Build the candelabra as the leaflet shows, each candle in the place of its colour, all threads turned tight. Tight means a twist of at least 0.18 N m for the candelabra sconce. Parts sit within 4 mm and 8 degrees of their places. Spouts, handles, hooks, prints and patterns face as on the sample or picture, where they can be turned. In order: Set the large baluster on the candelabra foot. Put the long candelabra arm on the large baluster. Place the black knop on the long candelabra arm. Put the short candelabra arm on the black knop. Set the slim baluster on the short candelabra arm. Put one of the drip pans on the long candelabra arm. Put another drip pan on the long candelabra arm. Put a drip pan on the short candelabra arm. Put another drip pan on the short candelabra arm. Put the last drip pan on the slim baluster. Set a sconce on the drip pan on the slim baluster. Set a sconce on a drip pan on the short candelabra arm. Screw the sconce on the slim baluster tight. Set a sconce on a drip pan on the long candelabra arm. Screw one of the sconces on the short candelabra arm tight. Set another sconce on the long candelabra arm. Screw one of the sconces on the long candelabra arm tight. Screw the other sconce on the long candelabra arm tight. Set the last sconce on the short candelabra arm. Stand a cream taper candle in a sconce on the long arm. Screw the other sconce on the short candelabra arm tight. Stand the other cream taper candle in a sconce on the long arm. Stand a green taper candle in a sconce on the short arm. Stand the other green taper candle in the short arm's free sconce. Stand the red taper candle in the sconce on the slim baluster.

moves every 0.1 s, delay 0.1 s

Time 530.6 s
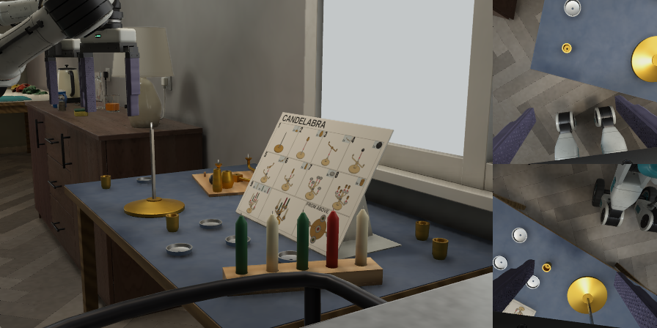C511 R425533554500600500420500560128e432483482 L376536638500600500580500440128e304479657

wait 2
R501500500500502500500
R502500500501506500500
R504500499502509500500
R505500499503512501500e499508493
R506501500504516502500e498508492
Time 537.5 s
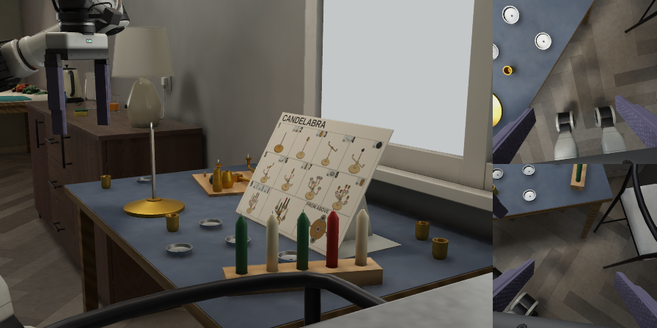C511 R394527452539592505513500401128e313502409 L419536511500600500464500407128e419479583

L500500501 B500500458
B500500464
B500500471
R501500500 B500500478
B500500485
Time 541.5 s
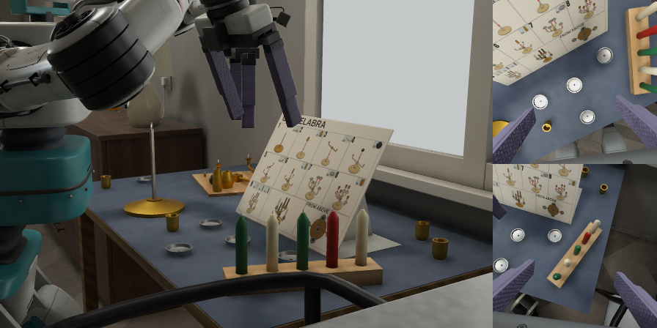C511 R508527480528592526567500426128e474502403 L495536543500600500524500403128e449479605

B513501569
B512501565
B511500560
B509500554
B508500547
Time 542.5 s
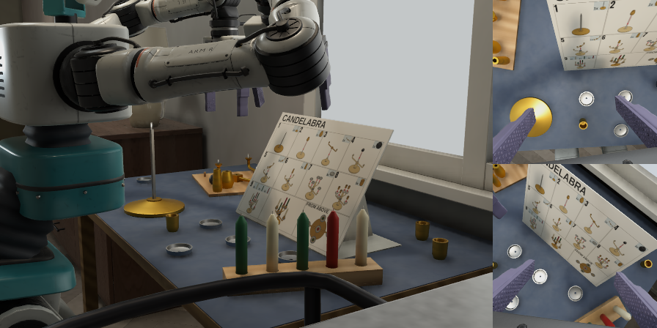C511 R520527530517592535590500457128e515502442 L485536584500600500558500419128e421479624

hold
hold
hold
hold
L500503508500498500500
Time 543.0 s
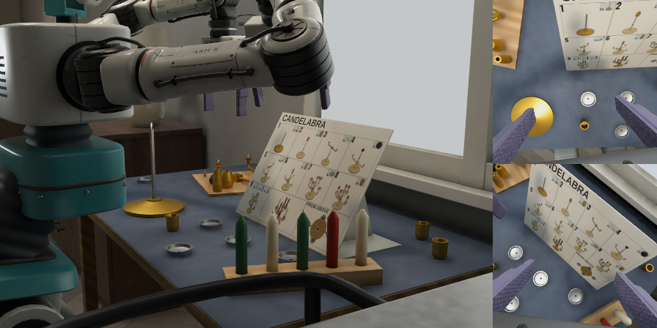C511 R520527531517592535590500457128e515502442 L484536584500600500559500419128e421479623

L499506516500495500500
L499508520499488501500
L499508522498479502500
L499509524497471502500
L498510526497466502500
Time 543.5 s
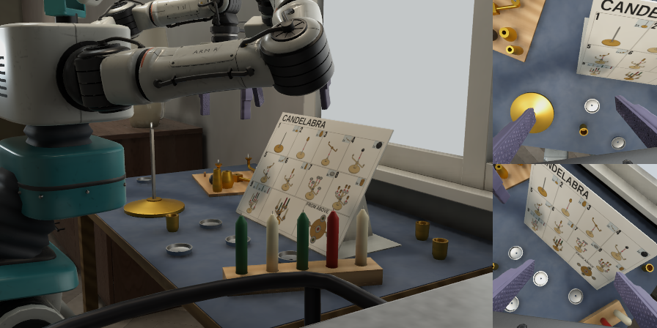C511 R520527531516592535590500457128e515502442 L484541595498600497581500441128e417482628

L498510524496465502500
L499510522496465502500e488504510
L500510522496464501500e487503510
L501509521496464500500e486503510
L501509520496464500500
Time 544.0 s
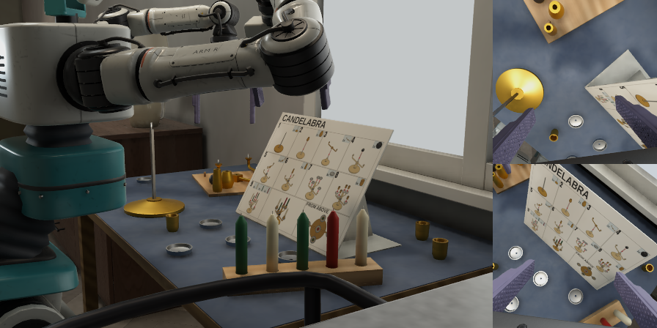C511 R520527531517592535590500457128e515502442 L483546608501599488600500507128e410485634

L501509519496464499460
L501509519497465498460
L501509520497465498460
L502509520497464498500
L501509520497464497500e481498507
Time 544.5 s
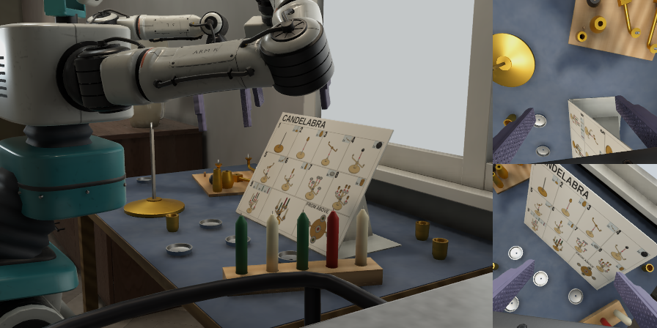C511 R520527531516592535590500457128e515502442 L484551619513598486572500569128e401487639

L501509520497464496500
L501509520498464496460
L502510521499464496467
L502510521499464496500
L501511521499464496500
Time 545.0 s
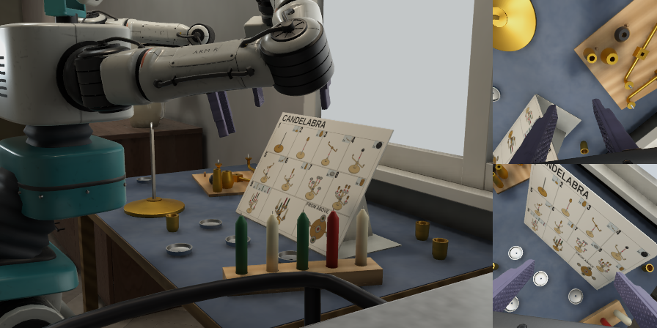C511 R520527531516592535590500457128e515502442 L485557630527596497511500599057e392487642

L500511522500464496500
L500512523501464496500e497495499
L499513523502464496500e503493497
L499515523502464496500e508495496
L498516524502464496500
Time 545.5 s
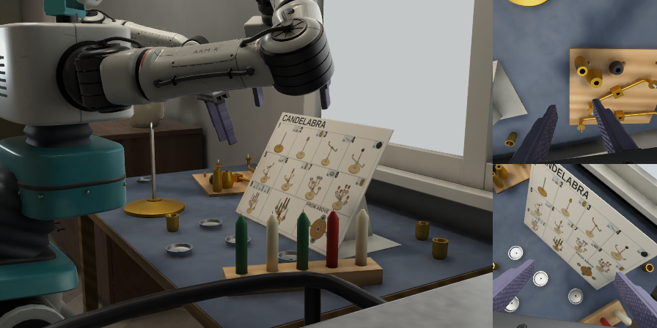C511 R520527531517592535590500457128e515502442 L484564643529594519445500584057e392484641

L497518524503465497500
L497520522503466498500
L497521518503471498500
L498520513503478498500
L499518508502488499500
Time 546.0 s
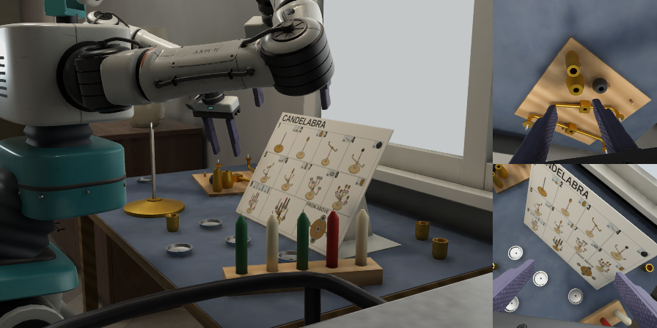C511 R520527531517592535590500457128e515502442 L483575654517591538409500541057e402487639

L499516503500496500500e504515503
L499510501e500513504
L500503501
hold
hold
L500509500
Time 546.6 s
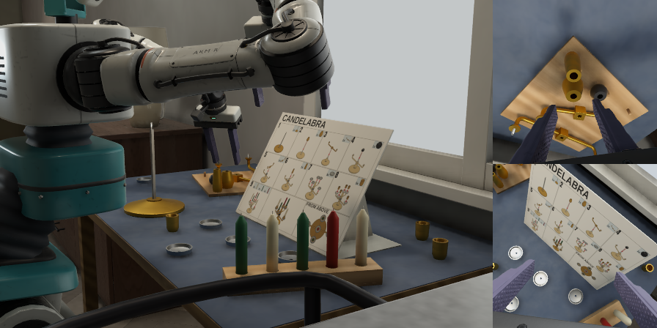C511 R520527531517592535590500457128e515503442 L483579655515591538407500537057e403491640

L500518500501500500500
L500525500
L500528500
L500526500
L501520500500500500460
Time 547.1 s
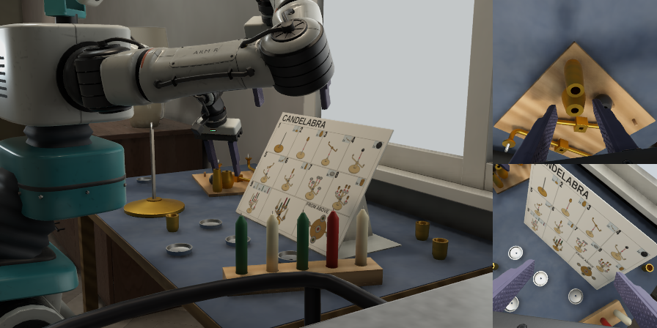C511 R520527531517592535590500457128e515503442 L483591655515591539407500537057e406498640

L500512500500500500460
L500507500500500499460
hold
L500501500500500500460
L500500500500500500490
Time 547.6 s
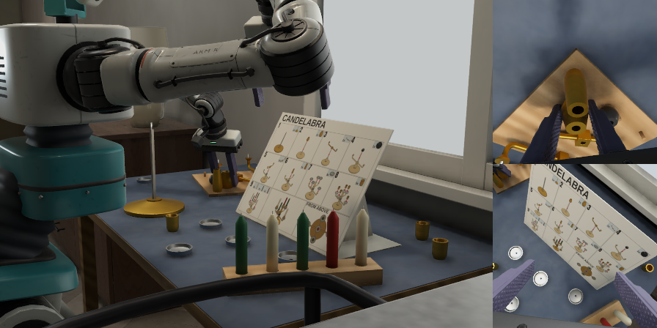C511 R520527531517592535590500457128e515503442 L483596655516591539407500537041e407500640

L500500500500500500490
L500500500499500500490
hold
L500500500500500500500
hold
hold
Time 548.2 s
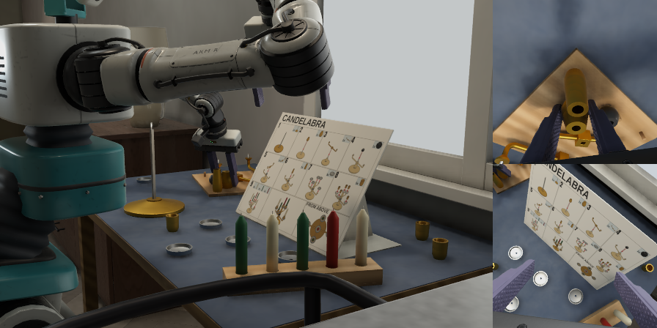C511 R520527531517592535590500457128e515503442 L483596655516591539407500537040e407500640

hold
L500488500
L499475499500501500500
L499462498500505500500e488478501
L498456496500511500500
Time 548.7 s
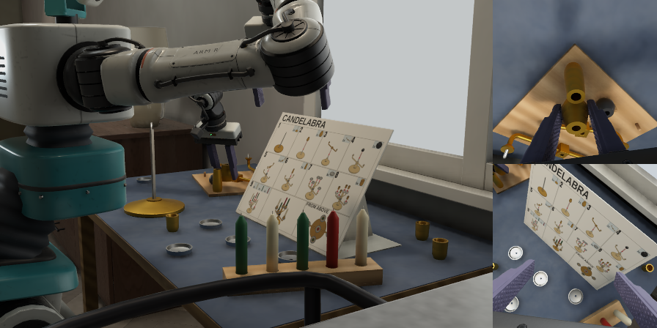C511 R520527531516592535590500457128e515503442 L483586654517591538408500540040e403495641

L495451492500520500500
L492450487500528501500
L488451482500533501500
L485454478500536500500
L482458475500537500500e455496504
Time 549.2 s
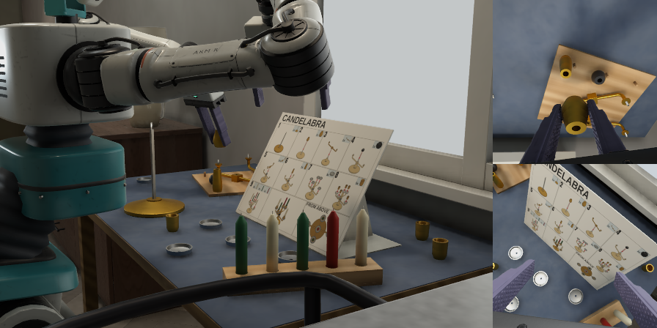C511 R520527531516592535590500457128e515503442 L477560646534591525442500582040e381486644

L479462473500537500500e459500502
L477467471499537501500e464503501
L475470470499537501500e469506500
L474472468500537500500e474506499
L471475466500537500500e479505498
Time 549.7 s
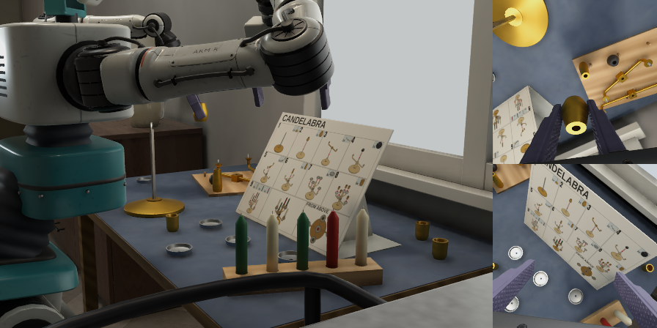C511 R520527531516592535590500457128e515502442 L464541630542591497509499600040e362488644

L467478464500538501500
L464480462499537501500
L462487460499534501500
L462494461499531501500
L469504469499523501500
